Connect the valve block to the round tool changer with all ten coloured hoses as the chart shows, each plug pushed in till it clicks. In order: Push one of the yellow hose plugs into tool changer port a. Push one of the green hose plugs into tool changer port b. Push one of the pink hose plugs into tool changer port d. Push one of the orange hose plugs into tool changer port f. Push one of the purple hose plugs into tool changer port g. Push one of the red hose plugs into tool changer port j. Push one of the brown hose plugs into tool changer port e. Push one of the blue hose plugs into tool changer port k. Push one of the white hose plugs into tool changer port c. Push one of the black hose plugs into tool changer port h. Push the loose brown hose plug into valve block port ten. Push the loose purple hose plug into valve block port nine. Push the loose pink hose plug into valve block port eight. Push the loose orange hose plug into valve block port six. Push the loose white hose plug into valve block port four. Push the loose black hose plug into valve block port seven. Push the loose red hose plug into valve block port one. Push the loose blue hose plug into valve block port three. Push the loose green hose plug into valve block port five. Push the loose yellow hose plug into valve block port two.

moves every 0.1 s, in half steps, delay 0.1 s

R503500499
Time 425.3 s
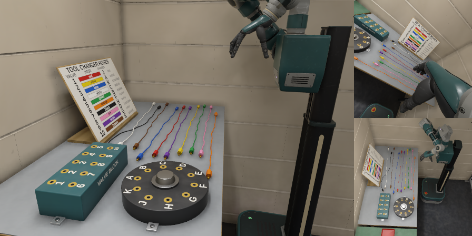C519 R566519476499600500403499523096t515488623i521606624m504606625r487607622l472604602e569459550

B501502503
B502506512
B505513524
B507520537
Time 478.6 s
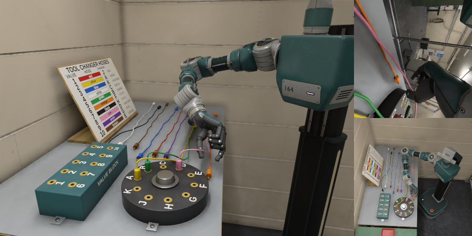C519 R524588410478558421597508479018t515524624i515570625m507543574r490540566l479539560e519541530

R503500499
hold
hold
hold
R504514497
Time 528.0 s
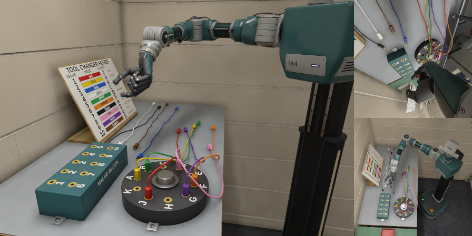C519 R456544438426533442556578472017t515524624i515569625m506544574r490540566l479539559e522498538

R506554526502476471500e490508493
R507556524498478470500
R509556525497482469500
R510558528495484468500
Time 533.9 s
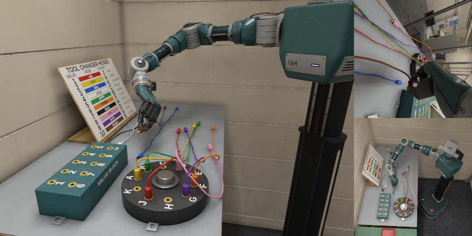C519 R471576445466585460582506443002t516536624i515561626m507545563r490542556l478541551e517503531

R533466452518528483500
R536468451518530480500
R537472449518528480500
R535474448518528480500e477468458
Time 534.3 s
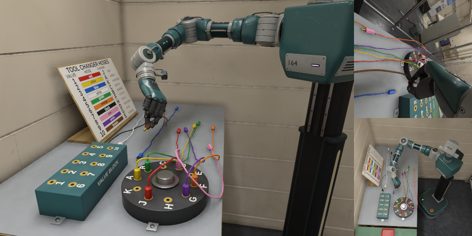C519 R478570435472594479569505428002t516536624i515561626m507545563r490542556l478541551e514498527

R535476448516528479500e478470456
R535478448513528480500e482472458
R534484450511530479500
R534484450512530477500
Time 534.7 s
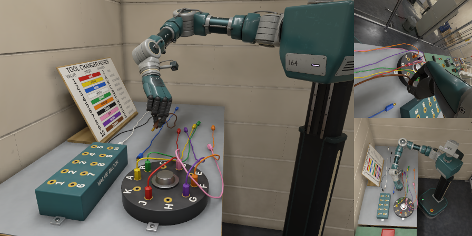C519 R485565424484599494553504415002t516536624i515561626m507545563r490542556l478541551e509491517

R534488450511528476500
R532492449508528477500
R533496452508528477500
R532498454506528476500
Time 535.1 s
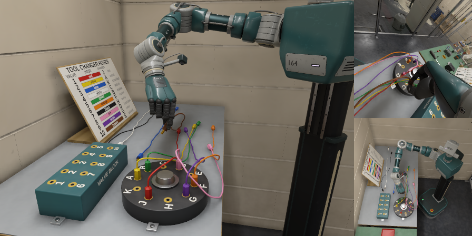C519 R494563413504600504532503405002t516536624i515561626m507545563r490542556l478541551e505486505

R531502455504528475500
R529506459503528477500
R528510461503528477500
R527512462502528476500
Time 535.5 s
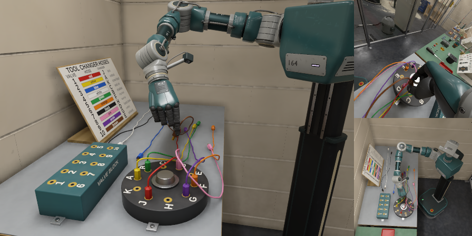C519 R500564405521598504514501401002t516536624i515561626m507545563r490542556l478541551e504486499

R523516467500530475500
R521522470497530476500
R521526475497528476500
R519530478496528477500
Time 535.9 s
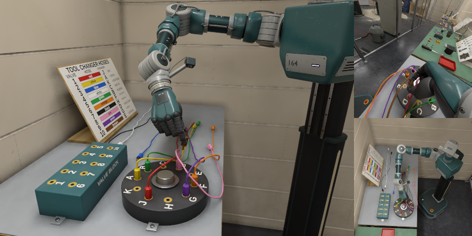C519 R505568397540592497492500400002t516536624i515561626m507545563r490542556l478541551e503489495

R515536481495528477500
R515542485494526478500
R510546490496518486500
R508546493497508494500
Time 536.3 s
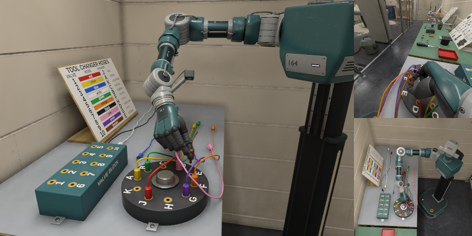C519 R508578393554583484472500404002t516536624i515561626m507545563r490542556l478541551e502500495

R507530495t501513496i503484495r500501500
R504510497500502500500
R503498499
Rt500513496
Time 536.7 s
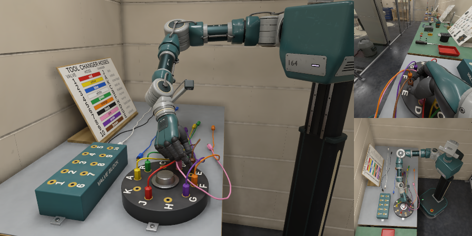C519 R508582392554582483471499404003t516535624i516560626m507545563r490543556l478541551e502503494

hold
hold
hold
R500500500
R497500501497500501500
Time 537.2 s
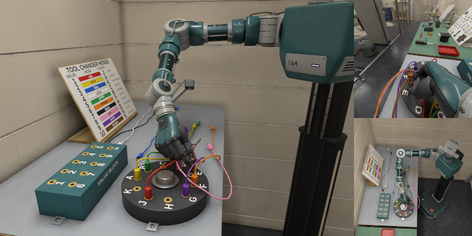C519 R508582392554582483471499404003t516535625i516560626m507545563r490543556l478541551e502503494

R500504500
R503506499
R503508499
R504510500
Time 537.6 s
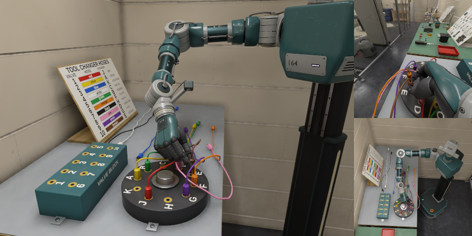C519 R508583392554582482471498404003t516535625i516560626m507545563r490543556l478541551e502505494

R504512500
R504512500
hold
Rt500517494i502482493
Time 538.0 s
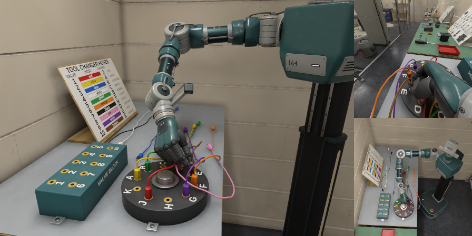C519 R508584392554582482471498404003t517534625i516560626m507545562r490543556l478541551e502506494

R503506499t500520493i503479492
Rt501523491i504477490
Rt501525490i505475489
Rt501528488i505472487
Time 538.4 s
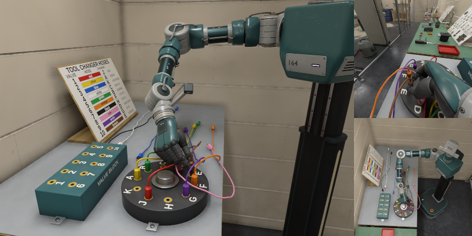C519 R508585392554582482471498404002t517535625i516559626m507545562r490543556l478541551e502506494

R504502500t502529487
R504494500
R502488501
R503482499t501525490i505474489r500500499
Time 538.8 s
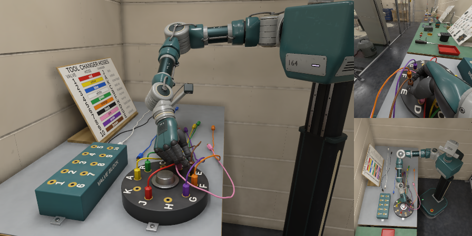C519 R508584392554582482471498404002t517535624i516559626m507545562r490543556l478541551e502506494

R504486500t499517494i503482493
R503492499t499514496i502485495
hold
hold
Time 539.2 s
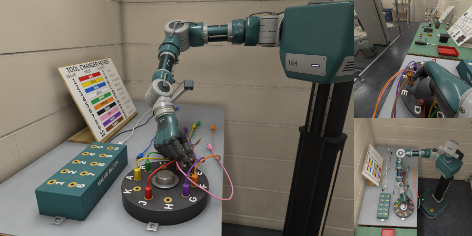C519 R508582392554582482471498404003t516534625i516559626m507545562r490543556l478541551e502504495

Rt500515495
hold
hold
hold
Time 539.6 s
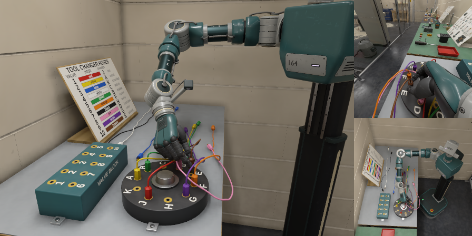C519 R508582392554582482471498404003t516535625i515560626m507545562r490543556l478541551e502504495

R504502500
R506506501
R504508500
R503510499
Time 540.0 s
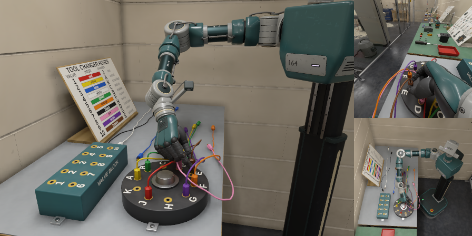C519 R508583393554582482471498404003t516535625i515560626m507545562r490543556l478541551e502504495

R503510499
R504512500
hold
hold
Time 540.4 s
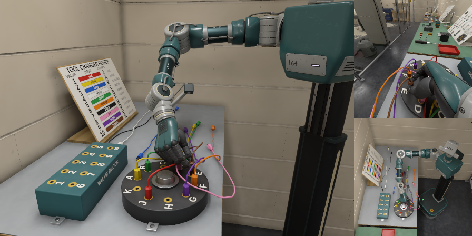C519 R508585393554582482471498404003t517535625i515560626m507545562r490543556l478541551e502506494

R503502499i503484495
Rt500518494i503481493
Rt501521493i504479492
Rt501523491i505476490
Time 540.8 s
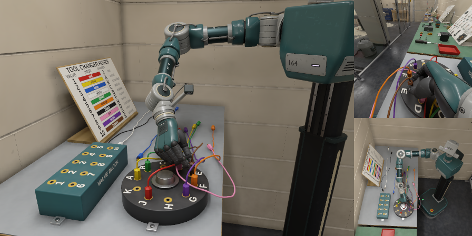C519 R508585393554582482471498404002t517535625i515559626m507545562r490543556l478541551e502506494

R504504500t501527488i505472487
R504506500t502530487i506470486
R504510500
R504510500
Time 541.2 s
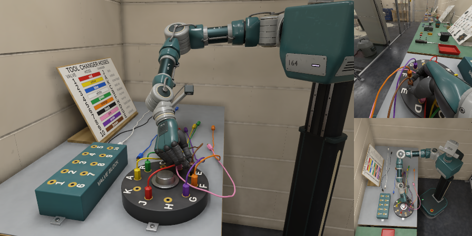C519 R508586393554582482471498404001t517536625i516559626m507545562r490543556l478541551e502507494

R504510502
hold
hold
hold
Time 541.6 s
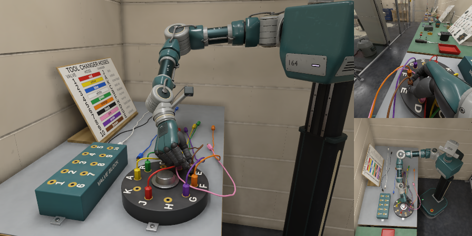C519 R508586393554582482471498404001t518536625i516559626m507545562r490543556l478541551e502507494

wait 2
R504502500t500526489i505473488m500500501r500500501
R503500499t499513495i503485494m500498504r500499504l500499501
Rt498498499i500501499m500499506r500498509l501498505
Rt497493500i499506500m500499507r500499506l501498508
R505498498502500508500t497492500i498507500m500500506
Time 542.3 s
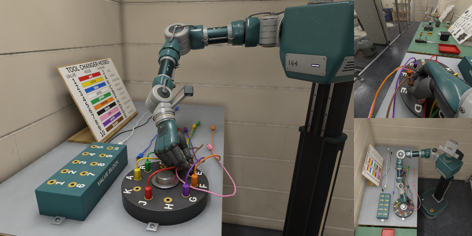C519 R508586393554582482471498404004t517533624i516561626m507544567r490541562l479540554e502507494

R508496498505500516500r500500502
R509494496507500517500t500498500i500502500m499500505
R508496498505500516500m499501506
R505498498503500511500i500499500m499500505r500499501
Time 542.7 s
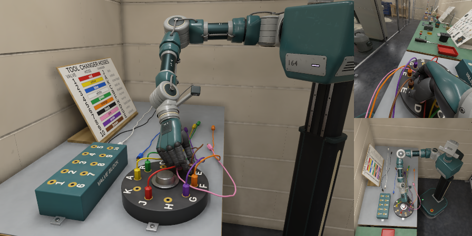C519 R509586392545588485471498404013t515527625i515567626m506543573r490541565l479539559e502501491

Rm500500501r500499501
Rm500500498
Rt500503500i500496500
Rt500505500i501493500
